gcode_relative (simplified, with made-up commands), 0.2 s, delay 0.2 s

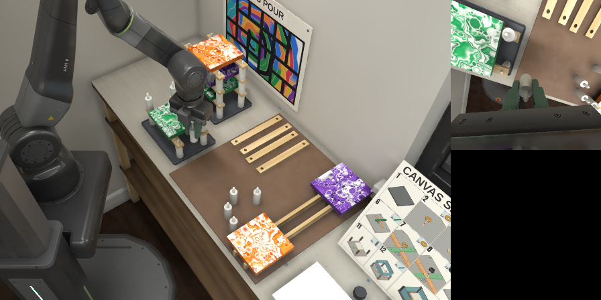R 213 -369 958, -1 0 -100, -48 -88 0, 21. Base. Camera -627 -461 1919, 63 0 -78, 0 -100 0

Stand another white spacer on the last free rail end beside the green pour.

G91 G1 X9.9 Y14.3 Z-4.9 A0.2 B0.2 C-1.6 S0.0
